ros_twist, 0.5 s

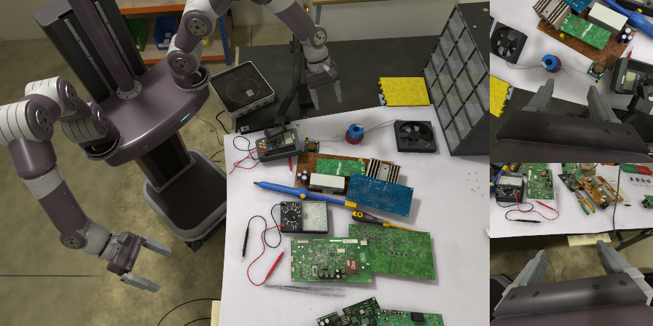R 503 -291 912, 69 35 -63, 64 -71 30, 94. L 462 438 909, 43 -6 -90, -54 -82 -20, 64. Camera 856 -208 1777, -42 29 -86, 69 72 -9

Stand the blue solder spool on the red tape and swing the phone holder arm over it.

right_twist: {linear: {x: 0.000, y: -0.001, z: 0.000}, angular: {x: 0.00, y: 0.00, z: 0.00}}
right_gripper: {position: 0.094}
left_twist: {linear: {x: -0.179, y: -0.075, z: 0.000}, angular: {x: 0.23, y: 0.06, z: -0.68}}
left_gripper: {position: 0.064}
